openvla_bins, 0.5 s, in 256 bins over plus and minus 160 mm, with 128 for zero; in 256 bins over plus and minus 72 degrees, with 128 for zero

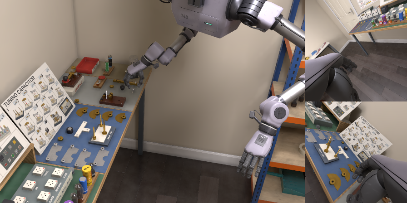R -99 -86 1879, -8 83 55, -97 6 -23, 37, tips 15 21 124, 23 73 126, 5 73 125, -11 40 67, -27 38 60. L 364 236 1334, -4 83 56, 64 -41 65, 96, tips 15 12 123, 26 -105 124, 5 -106 125, -16 -106 122, -40 -102 103. Base. Camera 1158, 4 -83 -56

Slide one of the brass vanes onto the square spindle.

128 128 128 128 128 128 101 128 128 128 128 128 128 128 128 128 128 128 128 128 128 128 128 128 128 128 128 128 255 128 128 128 128 128 128 128 128 128 128 128 128 128 128 128 127 101 145
